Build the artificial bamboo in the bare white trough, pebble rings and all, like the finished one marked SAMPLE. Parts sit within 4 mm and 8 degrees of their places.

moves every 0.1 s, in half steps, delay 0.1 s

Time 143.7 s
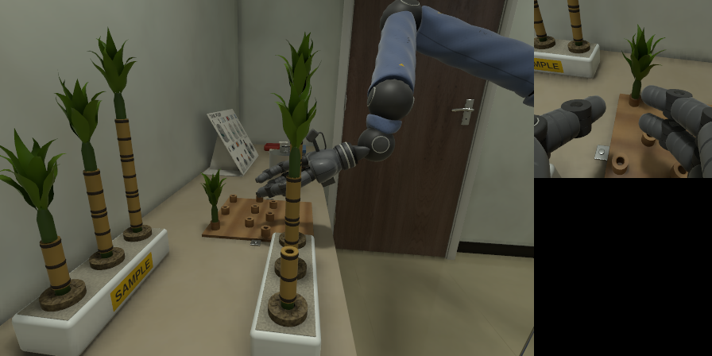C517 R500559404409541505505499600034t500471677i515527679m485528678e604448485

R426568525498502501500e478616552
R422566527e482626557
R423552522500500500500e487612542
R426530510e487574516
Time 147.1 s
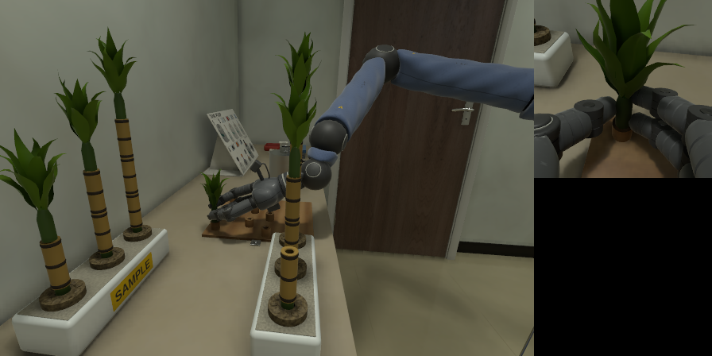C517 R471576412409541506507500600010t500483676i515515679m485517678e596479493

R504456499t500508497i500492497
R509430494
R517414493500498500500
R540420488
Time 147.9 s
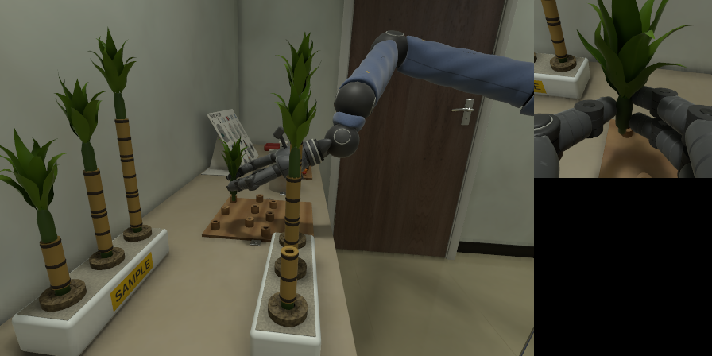C517 R489555407409541504505500600010t500483676i515515678m485517678e604466498

R608492457500498500500e497486486
R607490451500498500500e490480474
R606488447502498499500e481476458
R603488444502498499500e475466437
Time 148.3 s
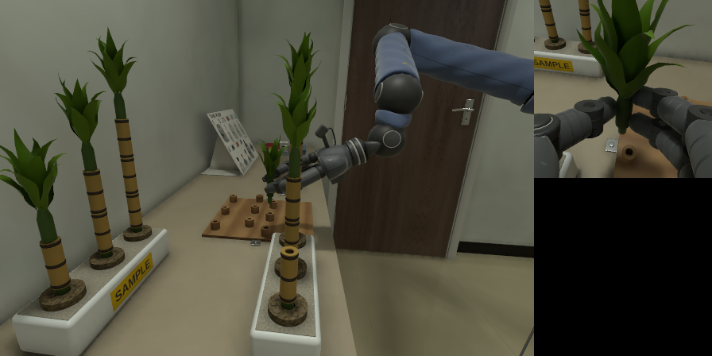C517 R509554399409541502502500600010t500483676i515515678m485517678e604463495

R600488437501498497500e470454413
R591484427501498497500e466444387
R581482418502498499500e464440366
R566478407
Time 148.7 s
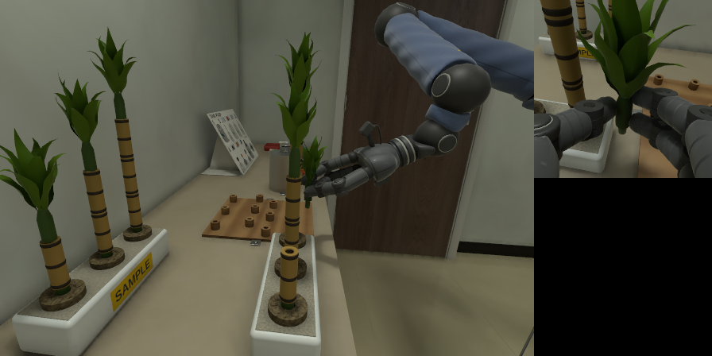C517 R528551386409541499499500600010t500483676i515515678m485517678e598453479

R552478398502498499500e476442348
R534476390e496428344
R523476390500498500500e525404335
R511476386500498500500e548392330
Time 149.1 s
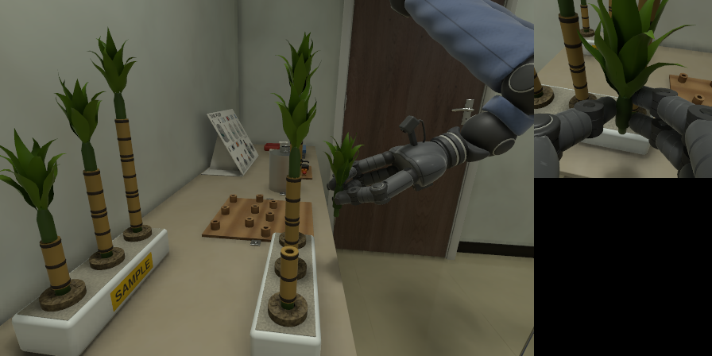C517 R537546365409541498498500600010t500483676i515515678m485517678e594439448

R500474388e561398340
R488472389501496497500e557426372
R476472391e530466419
R455472404499496498500e502502467
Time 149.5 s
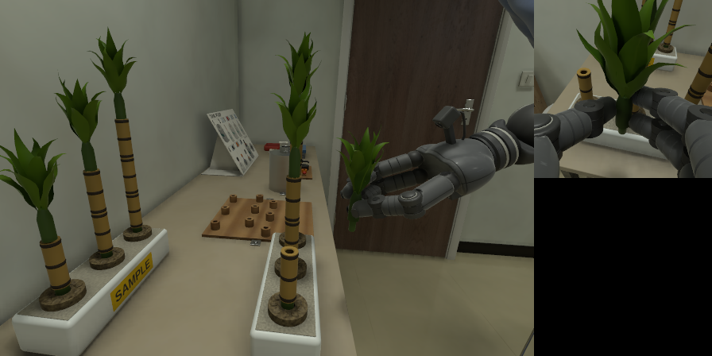C517 R536541342409541496496499600010t500483676i515515678m485517678e606419412

R435472418499496498500e474532506
R419470444e463540536
R415474469500496500500e467536546
R425480491e477524544
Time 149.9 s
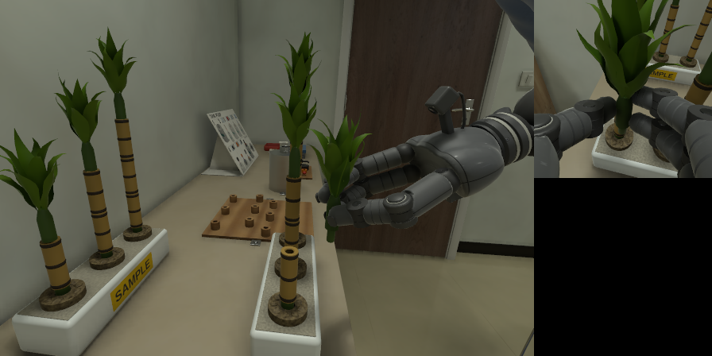C517 R522536327410543495495499600010t500483676i515515678m485517678e604422409

R443484503e483518539
R470490506e488512530
R491496504498498501500e492508518
R500498500
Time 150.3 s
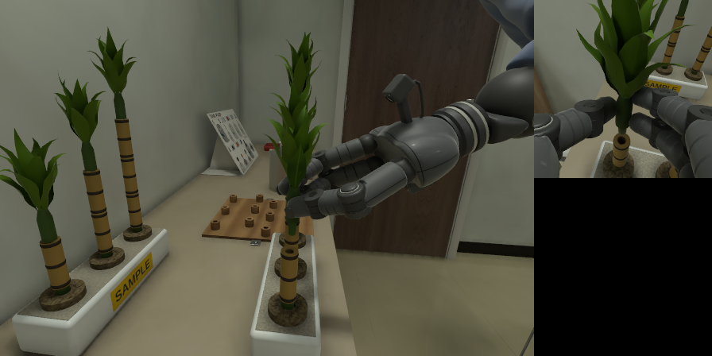C517 R512534327410542494493500600010t500483676i515515678m485517678e601425415

hold
hold
hold
R503500501m500494498
hold
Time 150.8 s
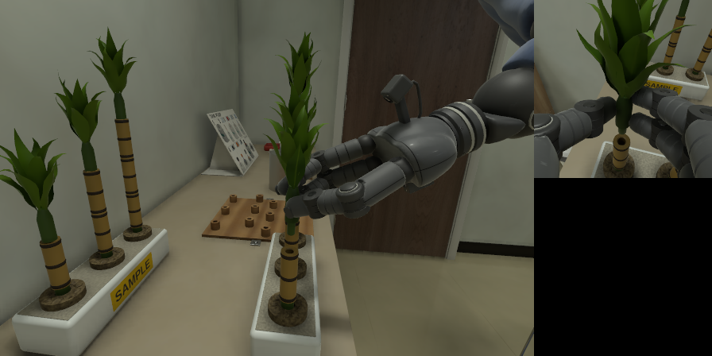C517 R512534327410542493493500600010t500483676i515515678m485517678e601425415

hold
R502498499
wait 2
R501504497
R501510497499500503500
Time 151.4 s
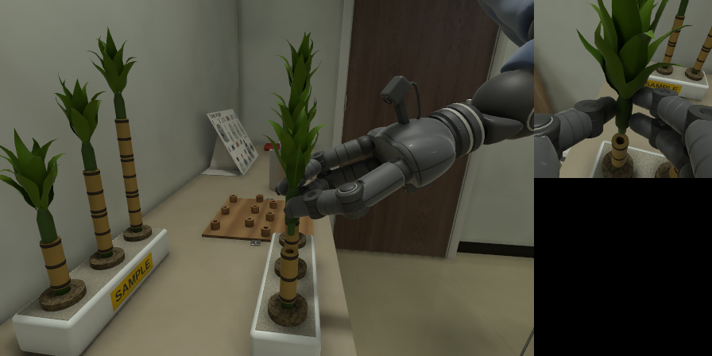C517 R512534327410542493493500600010t500483676i515515678m485517678e601425416

R501514497
R502516499499500503500
R504516499
R504514499
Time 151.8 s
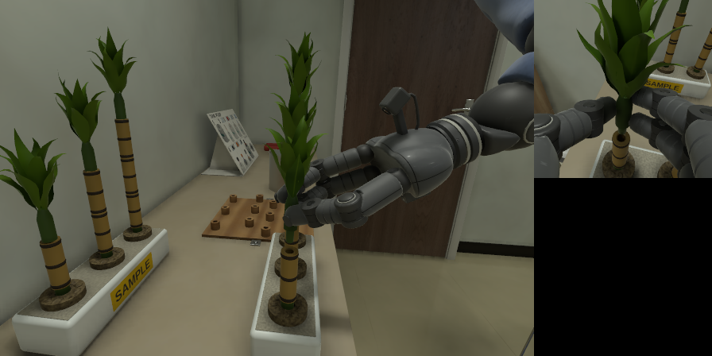C517 R512537327409541493493501600010t500483676i515515678m485517678e599427414

R501512497
R501514497
R502518499
R502520499
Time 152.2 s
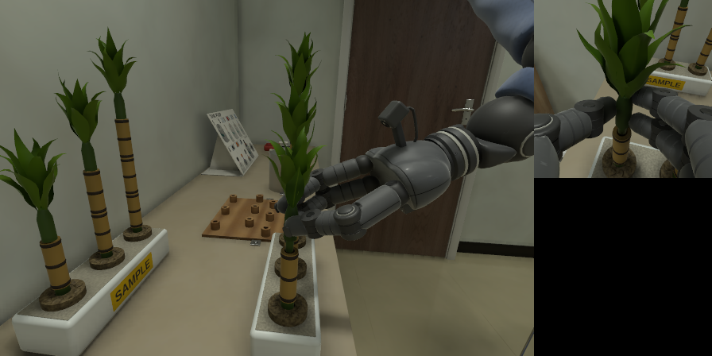C517 R512541327409541493493501600010t500483676i515515678m485517678e597430413

R502518499
R501514497
hold
R503502497
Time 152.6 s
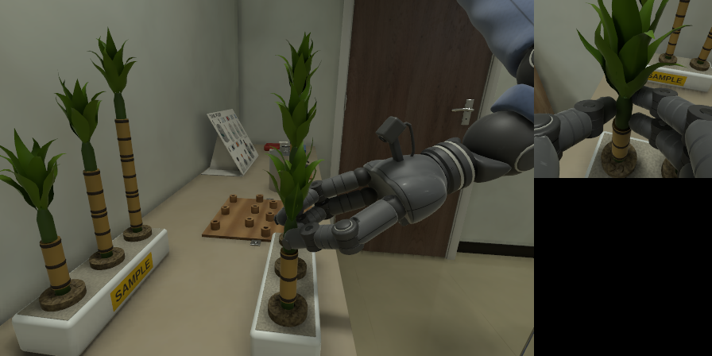C517 R512545327409541493493501600010t500483676i515515678m485517678e596432412

hold
R502502499
Rt500506498i500495498m500495498
Rt500502499i500498499m500498499
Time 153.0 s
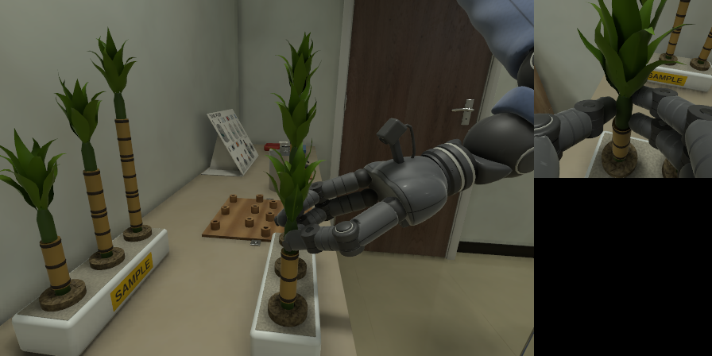C517 R512545327409540493493501600010t500483676i515515678m485517678e596432412

R501500497t500499500i500501500m500501500
Rt500498500i500502500m500502500
Rt500497500i500503500m500504500
Rt500496500i500504500m500505500
Rt500490500i500512500m500510501
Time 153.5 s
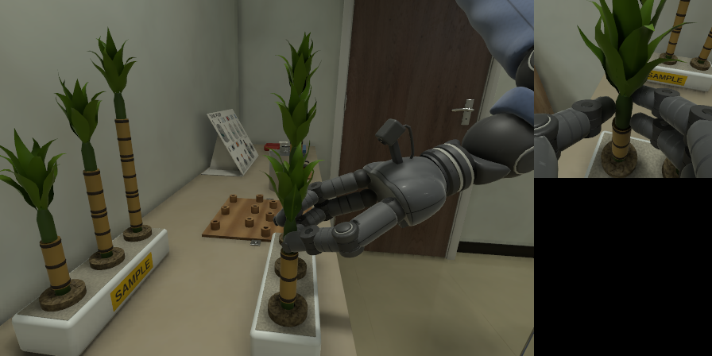C517 R512545327409541493493501600016t500480677i515517679m485520678e596432412

Ri500510500m500507501
Rt500494500m500505500
hold
hold
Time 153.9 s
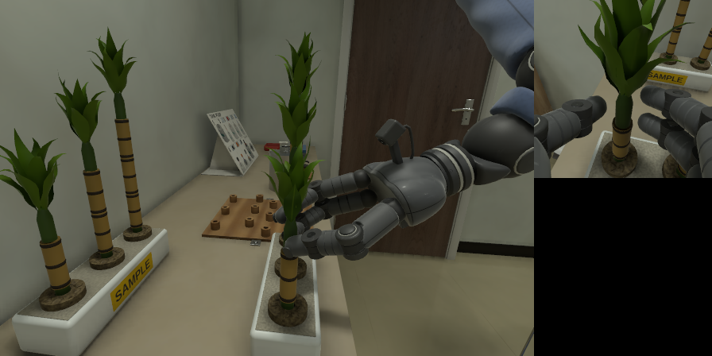C517 R512545327409541493493501600033t500472677i515527679m485527678e596432412

hold
R506496498
R519496499
R535496501
R553492503e513482488
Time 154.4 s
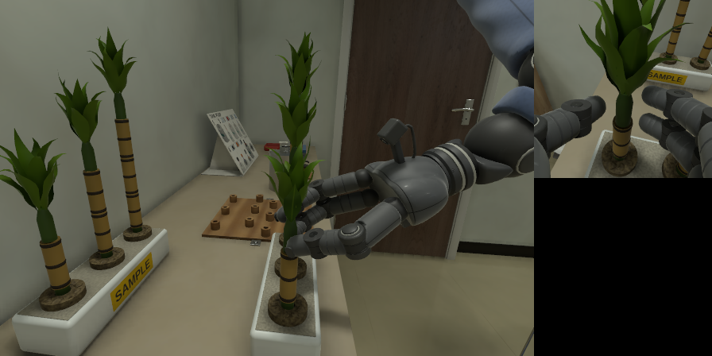C517 R514545327409541493493501600034t500471677i515528679m485528678e597431412

R566484504t500496500i500503499m500504500e521472483
R579472503t500488500i500512499m500512500
R583464503t500487500i500512500m500512500
R577462504
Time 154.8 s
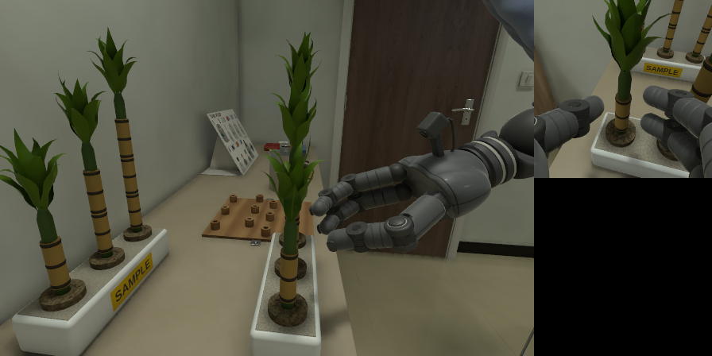C517 R528541328409541492492501600047t500464677i515534678m485534678e603424408

R565470502e548450468
R550478502t500499500i500502500e558444455
R534482499e544456465
R517490500
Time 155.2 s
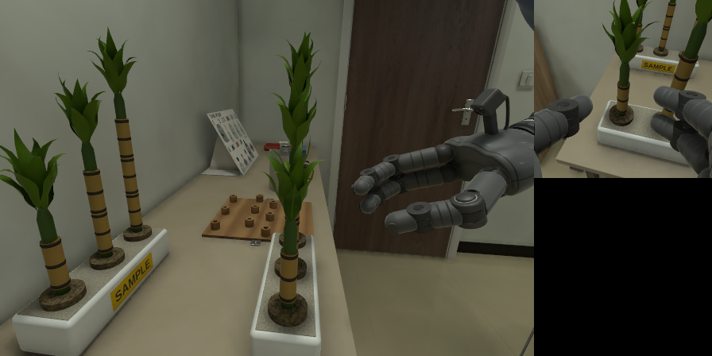C517 R540536329409540493492501600059t500458677i515540678m485540678e611415402

R506496500
hold
hold
hold
